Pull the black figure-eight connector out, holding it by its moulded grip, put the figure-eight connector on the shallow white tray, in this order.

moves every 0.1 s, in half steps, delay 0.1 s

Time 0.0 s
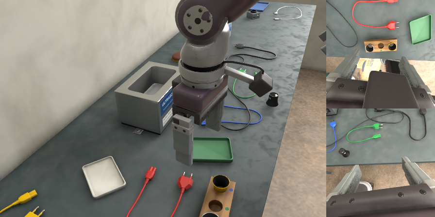C536 R626598469436573526535498594094e655493426 L512587345499600500558501581094e565489327

R501498498 L501498498
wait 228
L503502510502500501500
L505506523502498504496
L510510541506498509500
L515514562508498513496
L519520577510496514500
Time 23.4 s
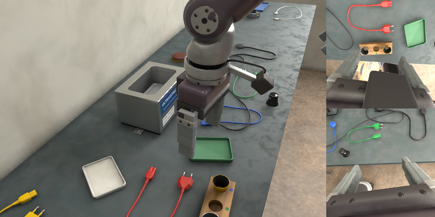C536 R626598469437573526535498594094e655493426 L514590355493600503557501582086e567489330

L521522588511496515496
L520522593512496518500
L520522593512496518496
L522524594513496516500
L520524593514498518496
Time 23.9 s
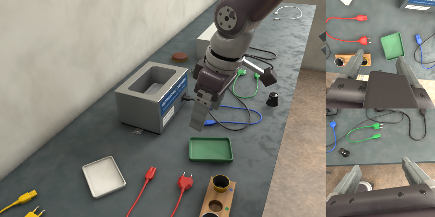C536 R626598469437573526535498594094e655493426 L519596380477597511553503585078e569492340

L519524592514498518500
L519524592513496516495
L517526593513496516500
L516526592513496519496
L513528592513496519500
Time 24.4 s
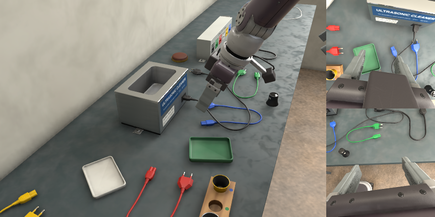C536 R626598469437573526535498594094e655493426 L524604406461590520549502587065e571502353

L511530591514498518496
L505534589514498518500
L500536586512496518500
L493536569511498515500
L488534548511498513497
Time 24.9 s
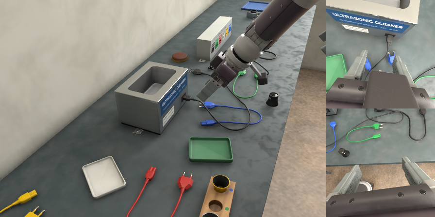C536 R626598469437573526535498594094e655493426 L525613428448581526546501589061e574516365

L486524527507500510500
L489514512
R500498497 L493506503503500502500
hold
hold
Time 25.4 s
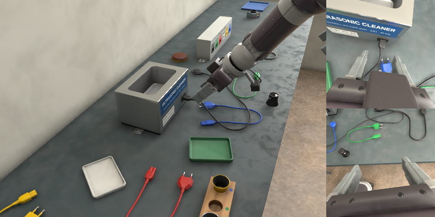C536 R626598469436573526535498594094e655493426 L523618434443577529545500589058e573526370

hold
hold
hold
L501496496
hold
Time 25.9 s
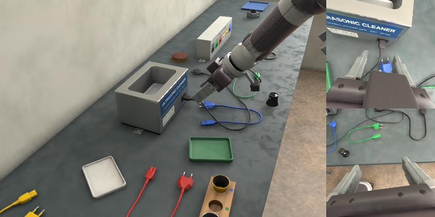C536 R626598469436573526535498594094e655493426 L523618434443577529545500589058e573526369

hold
hold
L500498497
hold
hold
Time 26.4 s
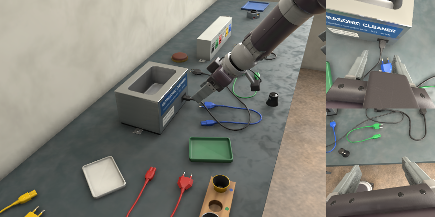C536 R626598469436573526535498594094e655493426 L522617434443577529545500589058e573526369

hold
hold
hold
hold
hold
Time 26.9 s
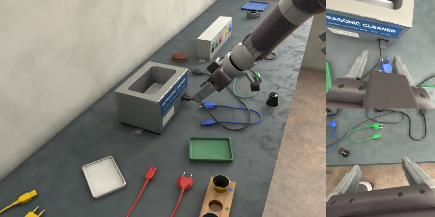C536 R626598469436573526535498594094e655493426 L522617434443577529545500589058e573526369

hold
hold
hold
hold
hold
